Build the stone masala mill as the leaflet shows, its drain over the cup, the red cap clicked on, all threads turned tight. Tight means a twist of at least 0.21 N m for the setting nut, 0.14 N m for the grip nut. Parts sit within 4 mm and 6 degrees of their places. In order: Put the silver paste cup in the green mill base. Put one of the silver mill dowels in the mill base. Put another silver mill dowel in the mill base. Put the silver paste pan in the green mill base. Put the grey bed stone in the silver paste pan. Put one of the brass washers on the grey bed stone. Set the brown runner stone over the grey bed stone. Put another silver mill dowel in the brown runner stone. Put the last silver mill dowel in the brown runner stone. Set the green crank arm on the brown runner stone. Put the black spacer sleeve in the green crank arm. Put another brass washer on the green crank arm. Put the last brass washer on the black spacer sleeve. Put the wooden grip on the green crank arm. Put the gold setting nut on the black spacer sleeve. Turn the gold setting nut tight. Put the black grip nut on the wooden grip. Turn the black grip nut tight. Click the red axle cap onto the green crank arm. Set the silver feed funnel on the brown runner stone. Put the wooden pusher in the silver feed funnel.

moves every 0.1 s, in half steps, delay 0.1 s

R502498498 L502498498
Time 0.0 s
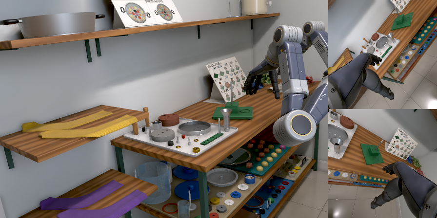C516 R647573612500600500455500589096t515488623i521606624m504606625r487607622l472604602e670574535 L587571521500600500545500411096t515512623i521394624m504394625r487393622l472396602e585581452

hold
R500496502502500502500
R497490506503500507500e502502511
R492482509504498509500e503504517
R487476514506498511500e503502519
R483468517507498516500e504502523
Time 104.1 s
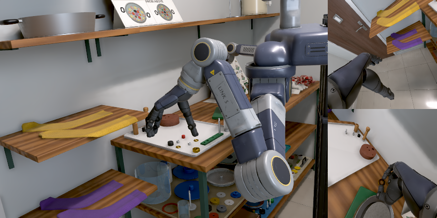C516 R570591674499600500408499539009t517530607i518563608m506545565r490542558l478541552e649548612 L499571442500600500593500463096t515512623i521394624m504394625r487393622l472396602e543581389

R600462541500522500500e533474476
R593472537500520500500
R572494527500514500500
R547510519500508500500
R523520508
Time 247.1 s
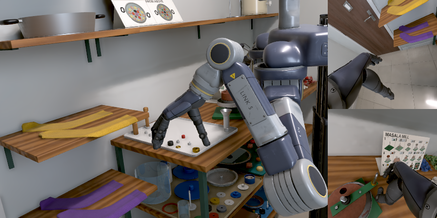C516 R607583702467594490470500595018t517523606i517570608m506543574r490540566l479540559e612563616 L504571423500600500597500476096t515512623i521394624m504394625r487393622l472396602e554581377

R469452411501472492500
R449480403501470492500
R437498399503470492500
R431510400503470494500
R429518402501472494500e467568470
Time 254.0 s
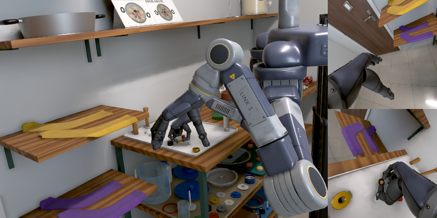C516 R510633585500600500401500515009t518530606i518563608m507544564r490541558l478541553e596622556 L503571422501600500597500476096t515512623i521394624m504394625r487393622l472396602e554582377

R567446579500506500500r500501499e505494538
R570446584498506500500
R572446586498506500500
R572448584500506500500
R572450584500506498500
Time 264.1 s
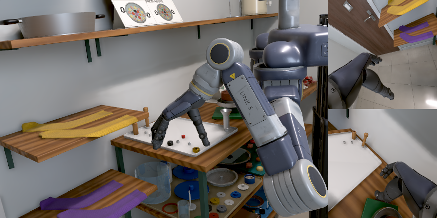C516 R542595662496599491410501544044t515517624i523577625m506576626r491540566l479539559e596592605 L503571423500600500597500476096t515512623i521394624m504394625r487393622l472396602e554581377

R391520452504504501500t500507500i500497500m500497499r499500498l500500498e460518483
R391520454504504499500t500501500i500499500m500499500r499500500l500500501
R393520454504504499500t500504500i500497500m500496500r500500499l500500499
R393520454502504498500t499498500i501500500m501500500r500500501l500500501
R390520456504504499500m500501500
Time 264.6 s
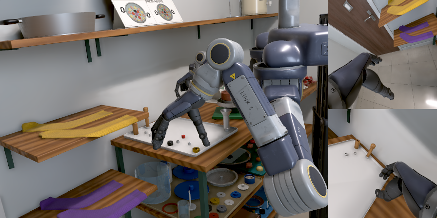C516 R511601650497600494412501548037t515521624i524574625m506573625r490540565l479539559e583595601 L503571423500600500597500476096t515512623i521394624m504394625r487393622l472396602e554582377

R390520457i500501500
R391522460504504499500
R391522460504504499500
R389522461504504499500
R388522465504504499500e433466490
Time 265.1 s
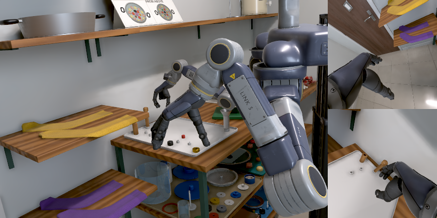C516 R480608639499600497414501551040t515519624i524575625m506574625r490540566l478539559e566591597 L503571423500600500597500476096t515512623i521394624m504394625r487393622l472396602e554582377

R390524468504504501500
R396524477504504501500
R407522485
R431518498502502500500
R456512506
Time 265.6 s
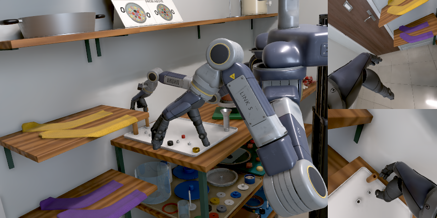C516 R453614633501600499415501553040t515519624i524575625m506574625r490540566l478539559e547577592 L503571422500600500597500476096t515512623i521394624m504394625r487393622l472396602e554582377

R480504507
hold
hold
hold
hold
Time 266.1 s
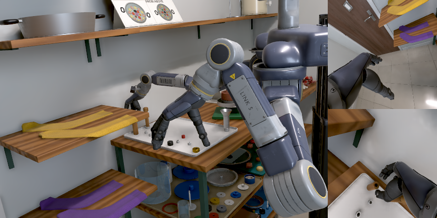C516 R450615634500600500415500553040t515519624i524575625m506574625r490540566l478539559e544574591 L503571422500600500597500476096t515512623i521394624m504394625r487393622l472396602e554582377

R504500501
hold
hold
R504498501
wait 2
R504516501
R504532501
R502536500
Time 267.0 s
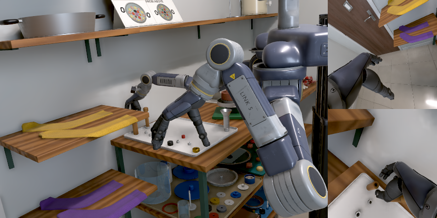C516 R450619634500600500415500553040t515519624i524575625m506574625r490540566l478539559e544576590 L503571422500600500597500476096t515512623i521394624m504394625r487393622l472396602e554582377

R502532498
R502530498
R502526498
R502516498
hold
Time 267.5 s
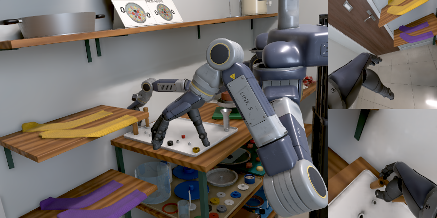C516 R450626634500600500415500553040t515519624i524575625m506574625r490540566l478539559e544578589 L503571422500600500597500476096t515512623i521394624m504394625r487393622l472396602e554582377

hold
Rt500504500i500496500m500496500
Rt500505500i500495500m500495500
Ri500495500m500495500
Rt500504500i500495500m500495500
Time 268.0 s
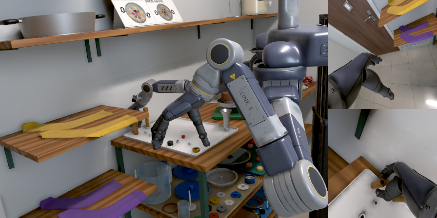C516 R450626634500600500415500553030t515524624i524569625m506569625r490540566l478539559e544578589 L503571422500600500597500476096t515512623i521394624m504394625r487393622l472396602e554582377

Ri500495500m500495500
Rt500503500i500495500m500495500
Rt500503500i500495500m500495500
Rt500499500i500495500m500495500
Rt500502500i500498500m500499500
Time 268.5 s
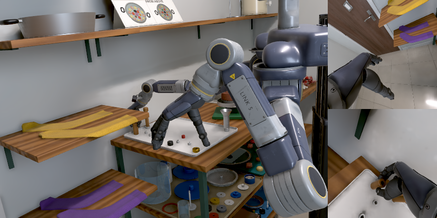C516 R450626634500600500415500553023t515525624i524563626m506563626r490540566l478539559e544578589 L503571422500600500597500476096t515512623i521394624m504394625r487393622l472396602e554582377

Rt501509498i499497498m500498498r500500499l501500499
Rt502515497i499496498m500497498r500500497l501500497
Rt501515496i499494498m500495498
Ri499492498m500494498r500500497l501500497
Ri499491498m500493498r500500497
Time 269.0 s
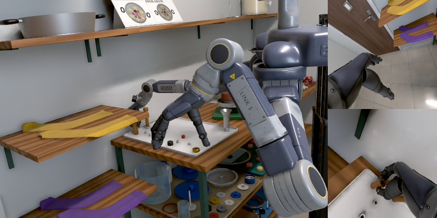C516 R450626634500600500415500553021t515528624i524564625m506563625r490540563l479539556e544578589 L503571422500600500597500476096t515512623i521394624m504394625r487393622l472396602e554582377

Rl500500498
Rr500500497l500500498
hold
R504494501t501512497i499493498m500495498r500501497l500501498
R507480497t501509498i499494498m500496498l500501498
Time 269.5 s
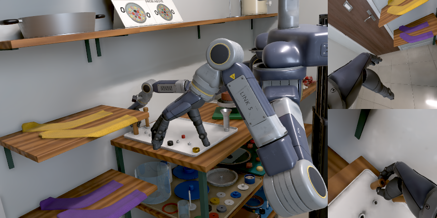C516 R450626634500600500415500553020t515527624i524563626m506562625r490541558l479540553e544578589 L503571422500600500597500476096t515512623i521394624m504394625r487393622l472396602e554582377

R515464497500504500500
R537452497500510500500r500501499l500501499
R560444503500514500500l500501499
R584442517500520500500t502512497r499501499e556530528
R600442531500524500500t502513497i498493498m500495498r499501499
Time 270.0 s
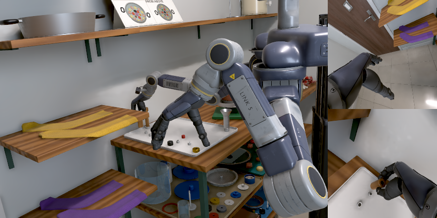C516 R462613635499600500422499562021t515527624i524563625m506562625r490542557l478541551e555585594 L503571422501600500597500476096t515512623i521394624m504394625r487393622l472396602e554582377

R607448540498522498500t502514497i498492498m500494498
R605452546498522498500r500501499
R605452550498522498500
R605454550498520498500t501514496
R606456552500520500500
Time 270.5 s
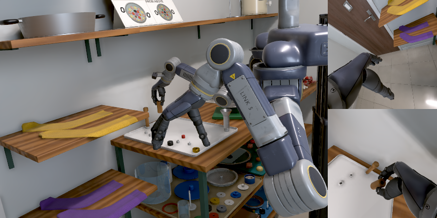C516 R491600648500600500436500577020t515527624i524563626m507562625r490543556l478542551e569589600 L503571423500600500597500476096t515512623i521394624m504394625r487393622l472396602e554582377

R606458554500520500500
R606460554498520498500e544490524
R606460554498520498500e544486524
R604460556500520500500e541486522
R604460556500520500500e539484519
